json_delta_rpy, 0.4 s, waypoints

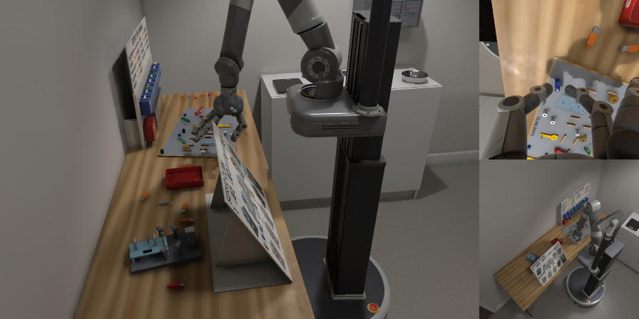R 384 -91 929, 7 1 -100, 98 21 7, 22, tips 0 -24 176, 30 124 157, 0 21 178, -30 125 157. Base. Camera 289 1281 1611, 3 -87 -50, -100 -2 -4

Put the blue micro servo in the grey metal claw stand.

{"arm": {"position": {"x": 0.2, "y": -1.0, "z": -30.4}, "rotation": {"roll": 0.0, "pitch": -0.1, "yaw": 0.0}, "thumb": {"thumb_x": 0.0, "thumb_y": -0.8, "thumb_z": -0.3}, "index": {"index_x": 0.0, "index_y": -0.1, "index_z": 0.1}, "middle": {"middle_x": 0.0, "middle_y": -0.4, "middle_z": 0.0}, "ring": {"ring_x": 0.0, "ring_y": 0.1, "ring_z": -0.2}}, "base": {"forward": -0.1, "left": 0.0, "turn_left": 0.0}}
